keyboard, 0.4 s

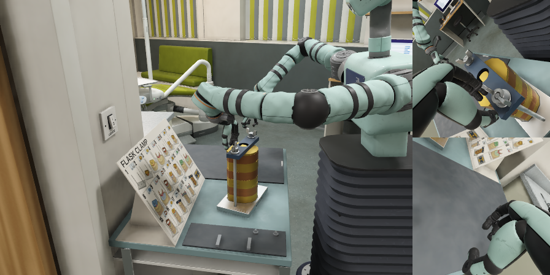R 191 516 1487, 0 100 0, -82 0 -57, 21, tips 13 16 91, 14 63 91, 6 36 63. L 62 393 978, 0 100 1, -57 1 -82, 26, tips 13 -20 104, 17 -59 105, 4 -58 105. Base. Camera 1396, -1 35 94, 100 4 0

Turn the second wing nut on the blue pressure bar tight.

L> s1 k1 q4 z12 thumb 0 7 0 index 2 -9 -1 middle 0 -8 0
